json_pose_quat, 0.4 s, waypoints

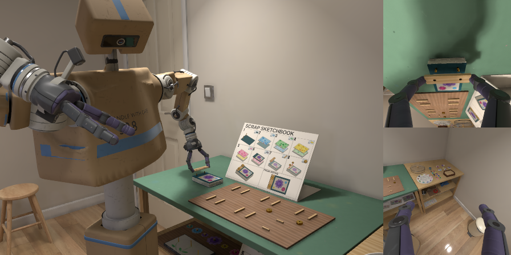R 317 -411 482, 80 28 -53, 40 -91 14, 126, tips 0 -74 146, 0 74 147. L 41 627 63, 36 -21 -91, 49 87 -1, 85, tips 0 52 146, 0 -50 147. Base. Camera 638 -857 597, -39 90 -20, 92 39 -3
{"right": {"position": [0.317, -0.411, 0.482], "rotation": [0.042, -0.848, -0.213, -0.483], "gripper": 0.126, "thumb": [0.000, -0.074, 0.146], "index": [0.000, 0.074, 0.147]}, "left": {"position": [0.041, 0.627, 0.063], "rotation": [0.205, 0.246, 0.946, -0.056], "gripper": 0.085, "thumb": [0.000, 0.052, 0.146], "index": [0.000, -0.050, 0.147]}, "base": [0.000, 0.000, 0.000]}

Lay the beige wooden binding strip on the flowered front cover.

{"right": {"position": [0.318, -0.412, 0.481]}, "left": {"position": [0.042, 0.626, 0.050], "rotation": [0.197, 0.246, 0.947, -0.054], "gripper": 0.071, "thumb": [0.000, 0.042, 0.146], "index": [0.000, -0.036, 0.146]}, "base": [0.000, 0.000, -0.001]}
